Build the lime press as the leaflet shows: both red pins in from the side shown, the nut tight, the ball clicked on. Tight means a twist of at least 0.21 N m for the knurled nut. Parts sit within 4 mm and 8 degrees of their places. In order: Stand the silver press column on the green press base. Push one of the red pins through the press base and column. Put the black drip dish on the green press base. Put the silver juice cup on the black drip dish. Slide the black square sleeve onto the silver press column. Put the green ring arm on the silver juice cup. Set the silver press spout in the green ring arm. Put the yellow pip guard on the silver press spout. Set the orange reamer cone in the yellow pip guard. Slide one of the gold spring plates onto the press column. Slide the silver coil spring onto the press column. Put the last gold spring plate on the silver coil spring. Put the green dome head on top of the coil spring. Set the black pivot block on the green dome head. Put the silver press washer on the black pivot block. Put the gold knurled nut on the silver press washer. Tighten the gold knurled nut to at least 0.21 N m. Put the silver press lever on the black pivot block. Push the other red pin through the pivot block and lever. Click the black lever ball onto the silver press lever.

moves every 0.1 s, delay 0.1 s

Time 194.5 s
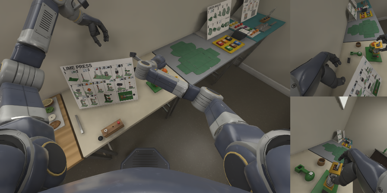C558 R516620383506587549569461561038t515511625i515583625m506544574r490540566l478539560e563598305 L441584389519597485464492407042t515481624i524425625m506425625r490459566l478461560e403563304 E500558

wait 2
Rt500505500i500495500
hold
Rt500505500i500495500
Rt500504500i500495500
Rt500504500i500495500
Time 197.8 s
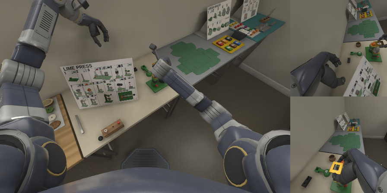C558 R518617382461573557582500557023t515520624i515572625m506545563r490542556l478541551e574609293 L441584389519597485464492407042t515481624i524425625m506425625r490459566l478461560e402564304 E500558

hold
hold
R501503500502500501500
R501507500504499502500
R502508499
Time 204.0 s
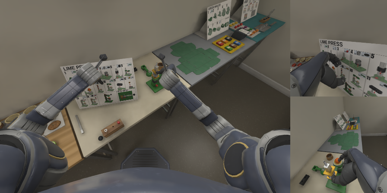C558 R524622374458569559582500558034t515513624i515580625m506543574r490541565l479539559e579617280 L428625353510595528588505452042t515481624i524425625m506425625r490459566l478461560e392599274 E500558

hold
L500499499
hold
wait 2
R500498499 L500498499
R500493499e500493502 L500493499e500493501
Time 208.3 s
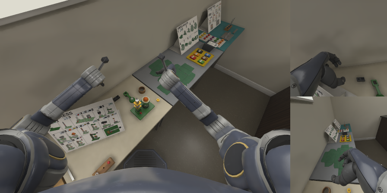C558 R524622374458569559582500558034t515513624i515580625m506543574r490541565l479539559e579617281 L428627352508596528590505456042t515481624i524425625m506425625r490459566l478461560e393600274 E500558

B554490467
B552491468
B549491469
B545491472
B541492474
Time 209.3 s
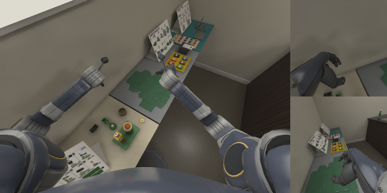C558 R524622373458569559582500558034t515513624i515580625m506543574r490541566l479539559e579617279 L428627351508596528590505456042t515481624i524425625m506425625r490459566l478461560e392600272 E500558

hold
hold
R500498497
hold
hold
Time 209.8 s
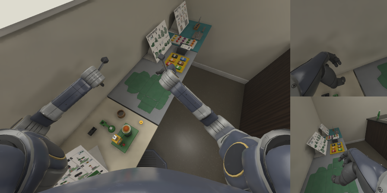C558 R524621374458568559582500558034t515513624i515580625m506543574r490541565l479539559e579617280 L428627352508595529590505456042t515481624i524425625m506425625r490459566l478461560e393600274 E500558

hold
hold
hold
hold
hold
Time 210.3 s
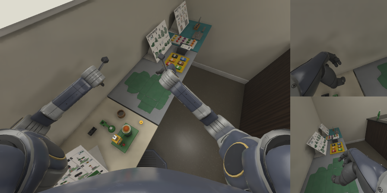C558 R524622374458569559582500558034t515513624i515580625m506543574r490541566l479539559e579617280 L428627352508596528590505456042t515481624i524425625m506425625r490459566l478461560e393600273 E500558

L500499499497503500500t500505500i500496500m500496500
L501499501493507501500i500495500m500495500
L501499502489510502500
L501499502487512502500
L501499502487513501500
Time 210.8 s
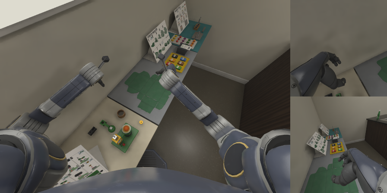C558 R524622374458569559582500558034t515513624i515580625m506543574r490541565l479539559e579617281 L428627352509598518585502448050t515486624i524420625m506420625r490459566l478461560e392598276 E500558

L501499502487513500500
L500498501488513500500
L501498501488514501500e497485510
L501498500489515501500
L500499500489515500500
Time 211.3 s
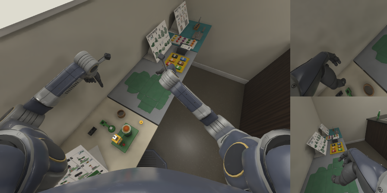C558 R524621374458569559582500558034t515513624i515580625m506543574r490541565l479539559e579617280 L428627353509599492570488429051t515486624i524420625m506420625r490459566l478461560e391591281 E500558

L500499500489514500500
L501498500490515500500
L501498500490516500500
L500498499490515500500
L501499499491515500500e501489508
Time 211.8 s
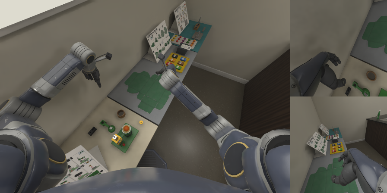C558 R524622374458569559582500558034t515513624i515580625m506543574r490541566l479539559e579617280 L428627353503595470547472416051t515486624i524420625m506420625r490459566l478461560e390585285 E500558

L501499499492516499500
L500499498491516499500
L500498497491516499500
L501498497492517499500
L501499497493517499500
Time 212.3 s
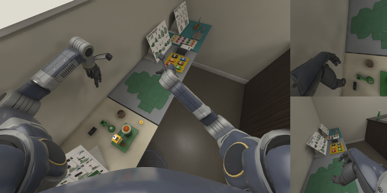C558 R524622374458569559582500558034t515513624i515580625m506543574r490541565l479539559e579617280 L427626352492588454521456412051t515486624i524420625m506420625r490459566l478461560e391581289 E500558

L500499497493516498500
L500498497493517498500
L500498496493517498500
L500499496494517498500e502493506
L500499496494517498500
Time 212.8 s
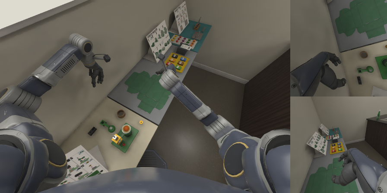C558 R524622374458569559582500558034t515513624i515580625m506543574r490541566l479539559e579617280 L427625350479582447491444418051t515486624i524420625m506420625r490459566l478461560e393579291 E500558

L500499495494517498500
L501499495494517498500
L501499495495517498500
L500499494495518497500
L499500494495518497500
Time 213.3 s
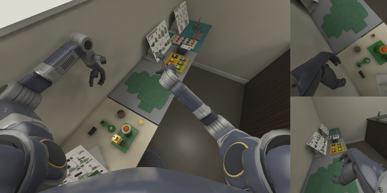C558 R524621374458569559582500558034t515513624i515580625m506543574r490541566l479539559e579617280 L426625349464577447464437432051t515486624i524420625m506420625r490459566l478461560e393577293 E500558

L499500494495517497500
L500500493495517498500
L500500493495518498500e502496503
L500501493496518497500e501497502
L499501493496517497500e501498502
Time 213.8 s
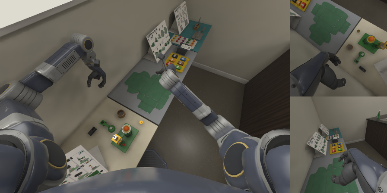C558 R524621374458569559582500558034t515513624i515580625m506543574r490541565l479539559e579617280 L425625346451574454441433455051t515486624i524420625m506420625r490459566l478461560e394576294 E500558

L499501493496516497500
L500499496498510498500
hold
hold
L500500496498507499500
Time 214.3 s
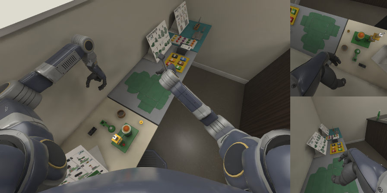C558 R524622374458569559582500558034t515513624i515580625m506543574r490541565l479539559e579617280 L424626344445575462430434473051t515486624i524420625m506420625r490459566l478461560e394576294 E500558

L499502493497515498500
L499503491496518497500
L498502491496518497500
L498503491497518497500
L498504491497518497500
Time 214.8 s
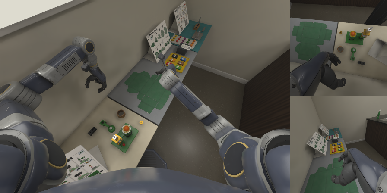C558 R524621374458569559582500558034t515513624i515580625m506543574r490541566l479539559e579617280 L423627342440575473423436495051t515486624i524420625m506420625r490459566l478461560e393577293 E500558

L499504491496518498500e499498500
L499504492496518498500e497491500
L498504492497518497500e496488500
L498505491496517497500e497493499
L497507490496517497500e498499498
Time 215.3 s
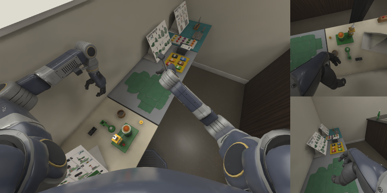C558 R524621374458569559582500558034t515513624i515580625m506543574r490541565l479539559e579617280 L422630339437577490424441526051t515486624i524420625m506420625r490459566l478461560e391574292 E500558

L498508490496518497500
L498508490497518498500
L498508491497518498500
L498509491496518498500
L498510490496517498500
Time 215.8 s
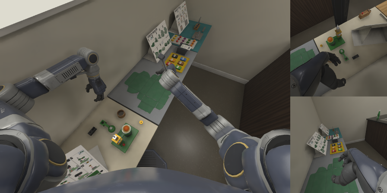C558 R524622374458569559582500558034t515513624i515580625m506543574r490541565l479539559e579617280 L421634335440580505435447554051t515486624i524420625m506420625r490459566l478461560e390575290 E500558

L498511490496517498500
L497513490495518498500
L497514490495518499500e500500500
L498515490496517499500
L498516490495517499500
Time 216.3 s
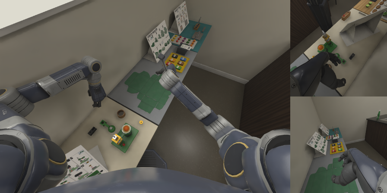C558 R524622374458569559582500558034t515513624i515580625m506543574r490541565l479539559e579617280 L419641330447583518456455577051t515486624i524420625m506420625r490459566l478461560e389577288 E500558

L498517490494518499500
L498518490495518499500
L498519490495517500500
L498521490494517500500
L499524490493517500500
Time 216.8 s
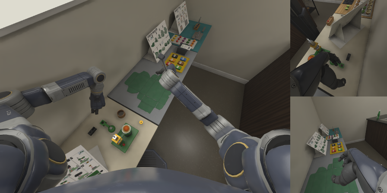C558 R524622374458569559582500558034t515513624i515580625m506543574r490541565l479539559e579617280 L418652326455586526483464592051t515486624i524420625m506420625r490459566l478461560e389579287 E500558

L499526490493517501500
L498528490493517502500e508506507
L498531490493517502500e511509508
L499533490492517502500
L500535489492516503500
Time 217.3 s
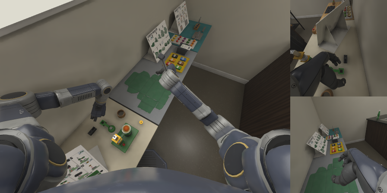C558 R524621374458569559582500558034t515513624i515580625m506543574r490541565l479539559e579617281 L417667321462588528515477596051t515486624i524420625m506420625r490459566l478461560e393583289 E500558

L500536490492515503500e518521506
L501538491491515503500
L501538491491514504500
L501533492493512504500
L501525494494508503500
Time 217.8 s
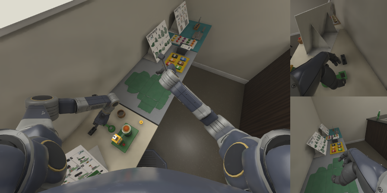C558 R524621374458569559582500558034t515513624i515580625m506543574r490541565l479539559e579617281 L417688316464590523543494590051t515486624i524420625m506420625r490459566l478461560e403594293 E500558

L500514497497504501500
L500504498
hold
hold
L500510500
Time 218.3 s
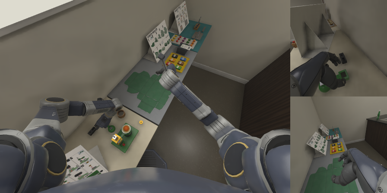C558 R524621374458569559582500558034t515513624i515580625m506543574r490541566l479539559e579617281 L417695315464591521551500586051t515486624i524420625m506420625r490459566l478461560e408598294 E500558

L501520501500501501500
L502520500
L501515500
L500512500
L500510499
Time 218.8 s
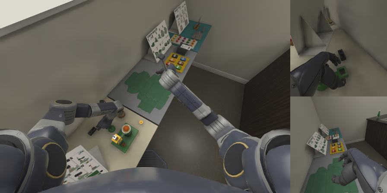C558 R524621374458569559582500558034t515513624i515580625m506543574r490541565l479539559e579617280 L417703315463590521551501586051t515486624i524420625m506420625r490459566l478461560e414603293 E500558

L500506498
L500502498
hold
hold
Lt500494500i500504500m500504500
Li500505500m500505500
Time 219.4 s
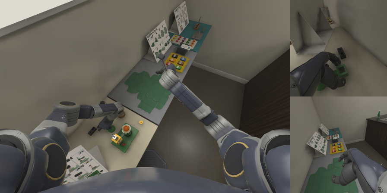C558 R524621374458569559582500558034t515513624i515580625m506543574r490541565l479539559e579617281 L417706315463590521551500586051t515486624i524420625m506420625r490459566l478461560e416605293 E500558

Lt500494500m500505500
Lt500496500i500504500m500505500
Lt500496500i500504500m500505500
Li500504500m500505500
Lt500502500i500504500m500505500
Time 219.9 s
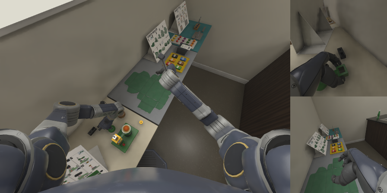C558 R524621374458569559582500558034t515513624i515580625m506543574r490541565l479539559e579617281 L417706315463590521551500586037t515479624i524427625m506427625r490459566l478461560e416605293 E500558

Li500504501m500505500
Li500504501m500500499
Li500505500m500499500
Li499507500
Lt500493499i499505499m500503499
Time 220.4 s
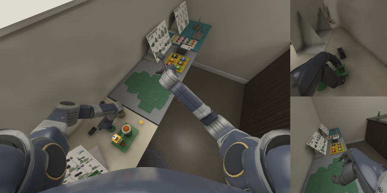C558 R524621374458569559582500558034t515513624i515580625m506543574r490541565l479539559e579617281 L417706315463590521551500586035t515481624i524432626m506430625r490459566l478461560e416605293 E500558

Lt501480496i498508497m499509497r500500497l501499498
R502498498 L500498499t503470492i498513495m499514495
R508490493502496500500 L500489499t503469491i498515495r500500497l501500497
R516480487504491500500 L501478501i498517495m500513495r500500497l501500497
R524471480505487499500e524501473 L505472506501497499500e490484507
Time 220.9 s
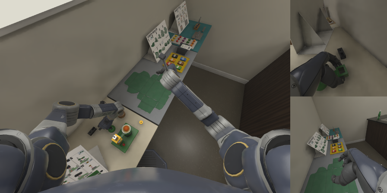C558 R526620373457568559580500560034t515513624i515580625m506543574r490541566l479539559e580617278 L417705315463591521551500586030t515479624i524434625m506433625r490459563l479461558e415604293 E500558

R528466476506485499500e528498469 L511469512502493498500m500514495r500500497l500500498e494483510
R526466477507484499500e528496468 L517465519502489497500i498516495r500500497l500500498
R522469478508483499500e527493469 L522462524502485496500
R517471478508483499500e527490470 L524461526502483496500t504470490r500499497l500499498
R513473477508483499500e526486471 L526461523502483496500
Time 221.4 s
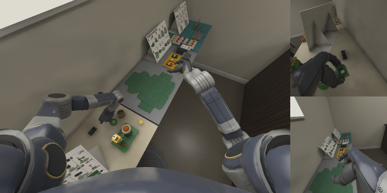C558 R538603362442562553561490579034t515513624i515580625m506543574r490541566l479539559e594616262 L424687324464591519537496593030t514479624i524434625m507433625r490460559l479461554e411596298 E500558

R509476478508483499500e525483473 L527463518502483496500
R505479478507483500500e525480475 L528465513502482497500r500499498l500499498
R502482478507483499500e524478477 L528467508501482497500
R498485479508483499500e522476479 L527470504501482497500
R495488480508483499500 L526473500500482497500t504470491r499498499l500499500
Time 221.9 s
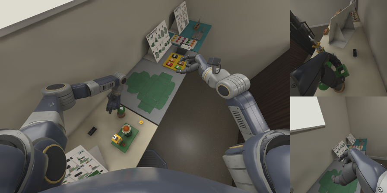C558 R542591350429557541533476591034t515513624i515580625m506543574r490541566l479539559e607607247 L439668333465593509504492600030t515479624i524434626m507433625r490458556l478459551e415589304 E500558

R492491481508484499500 L525475496500482497500
R489495483509484499500 L524477491500482498500e499496502
R487498484509484499500 L523479486499482498500e495491502
R485501484508484499500 L521481482498482498500e492494499
R482504484509483499500 L519483478498482499500e489501494
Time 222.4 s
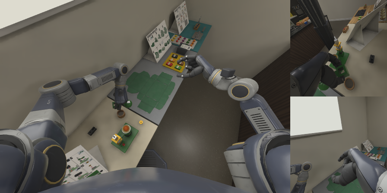C558 R537587340420553527505461592034t515513624i515580625m506543574r490541566l479539559e613599239 L453655330467594497470492595030t515479624i524434626m507433625r489457556l478458551e415586305 E500558

R479508485509483498500 L517485473498482499500e485499492
R478511485509483498500 L514486468497482499500e481498489
R477515486509484498500 L509488464497482500500e478504483
R476518488510484498500 L506490459497482500500e475510476
R476522489510484497500 L501492454496482500500e472512470
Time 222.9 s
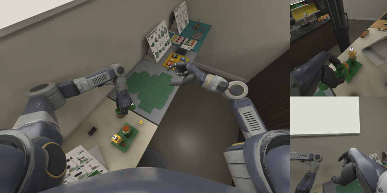C558 R526592332415552510476447581034t515513624i515580625m506543574r490541566l479539559e605610241 L462647314471594482440496580030t515479624i524434626m507433625r489457556l478458551e405587299 E500558

R476527489509484497500 L495493452496482501500m498514493e470511464
R475531490509484497500 L490495451496484501500e470510458
R475535492510485497500 L487496453496486501500e472507456
R476539493509485497500 L487498461497489501500e478504462
R478543494509485496500 L490498472497492501500
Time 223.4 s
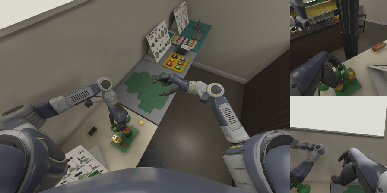C558 R513608327417556494452436560034t515513624i515580625m506543574r490541566l479539559e595618247 L459644289477592468418500557030t515479624i524434625m505434625r489457556l478458551e390592279 E500558

R480545496509485496500e489504521 L495499486498496501500
R483545498509486496500e491502522 L499499496
R488538499507490497500e492501518 L500499500500500500500
R492527498505493498500
R496513498 L500499498
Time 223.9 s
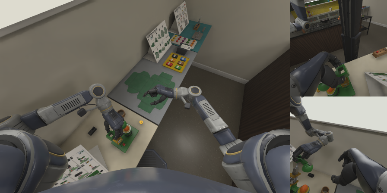C558 R503631325424563483436432535034t515513624i515580625m506543574r490541566l479539559e589621257 L457643281478591463414500551030t515479624i524434625m505434625r489457556l478458551e386592271 E500558

hold
hold
hold
R501500499 L501499500504500497500
L501499500509500494500
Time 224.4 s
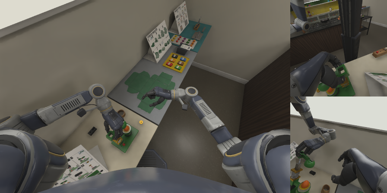C558 R502635325425564482434432532034t515513624i515580625m506543574r490541566l479539559e588621259 L457644281479591463414500551030t515479624i524434625m505434625r489457556l478458551e386592271 E500558

L501498498512499492500
L500498497513499492500t502470490i498515495m500513494
L500502498510499493500
L500508499507500496500
L501516499503500498500
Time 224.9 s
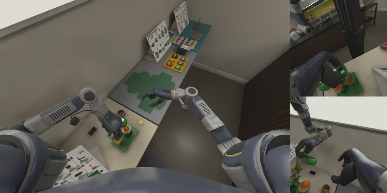C558 R502635325425564482434432532034t515513624i515580625m506543574r490541566l479539559e588621259 L457644282491598481413502550030t515479624i524434625m506434625r489457556l478458551e382594259 E500558

L501521499
L500518499
L501512499
R500499498 L500509499
L500507498
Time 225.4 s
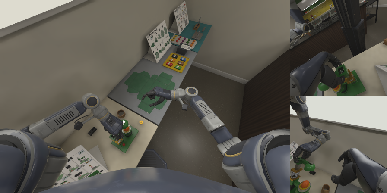C558 R502635325425564482434432532034t515513624i515580625m506543574r490541566l479539559e588621258 L457653282493598483414502550030t515479624i524434625m506434625r489457556l478458551e384597256 E500558

hold
hold
hold
L500507500
L500514499
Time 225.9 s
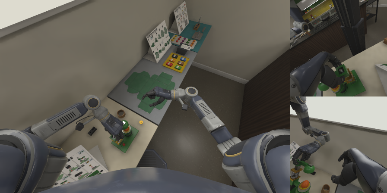C558 R502635325425564482434432532034t515513624i515580625m506543574r490541566l479539559e588621259 L457655282493598483414502550030t515479624i524434625m506434625r489457556l478458551e384597256 E500558

L501513499
L501509499
L500507499
L500506499
hold
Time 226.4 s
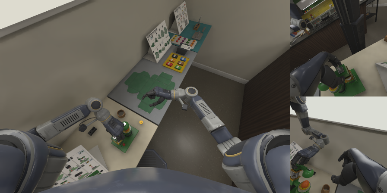C558 R502635325425564482434432532034t515513624i515580625m506543574r490541566l479539559e588621259 L457662282493598483414502550030t515479624i524434625m506433625r489457556l478458551e385600256 E500558

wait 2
L500500499t501477494i499511497m500510496
Lt500492499i500504499m500504499
Lt500501500i500499500m500499500
Lt500502500i500498500m500498500
Lt500503500i500497500m500497500
Lt500503500i500496500m500496500
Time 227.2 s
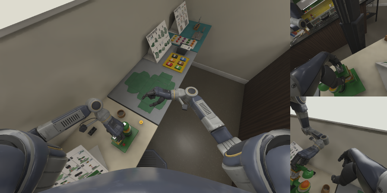C558 R502635325425564482434432532034t515513624i515580625m506543574r490541566l479539559e588621259 L457663282493598484413502550034t515481624i524432626m506432625r489457556l478458551e385600255 E500558

Lt500506500i500490500m500491500r500502504l501502503
Lt500503500l500501503
Lt500501500r500502507l500501504
Lr500500504
Lt500499500r500500502l501502504
